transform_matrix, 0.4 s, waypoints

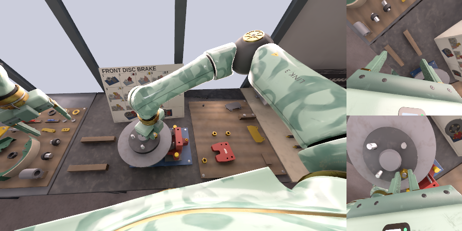R 361 18 131, 0 0 -100, 74 -67 0, 20. L 430 368 220, 0 0 -100, 53 -85 0, 89. Base. Head -12 54. Camera 125 -15 577, 57 -12 -81, -21 -98 0
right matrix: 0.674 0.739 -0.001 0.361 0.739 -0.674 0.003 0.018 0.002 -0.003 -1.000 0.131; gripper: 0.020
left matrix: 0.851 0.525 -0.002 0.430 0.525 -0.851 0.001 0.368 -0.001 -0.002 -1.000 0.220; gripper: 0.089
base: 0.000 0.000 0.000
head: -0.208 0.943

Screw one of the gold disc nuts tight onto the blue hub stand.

right matrix: 1.000 -0.026 -0.012 0.359 -0.026 -1.000 -0.001 0.017 -0.012 0.002 -1.000 0.130; gripper: 0.000
left matrix: 0.851 0.526 -0.002 0.430 0.526 -0.851 0.001 0.368 -0.001 -0.002 -1.000 0.220
